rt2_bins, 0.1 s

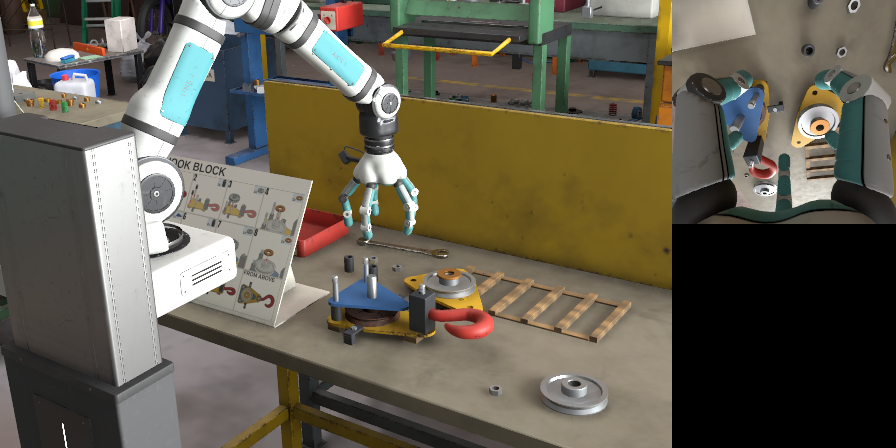R 542 -159 173, 1 0 -100, 47 -88 0, 118, tips 0 -67 147, 63 -21 147, 39 54 147, -39 54 147, -64 -20 147. Base. Camera -907 -1144 833, 74 57 -35, 59 -80 -4

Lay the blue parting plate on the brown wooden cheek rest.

0 111 120 128 128 129 107 33 128 125 128 131 127 128 130 131 128 126 130 128 125 127 128 128 128 128
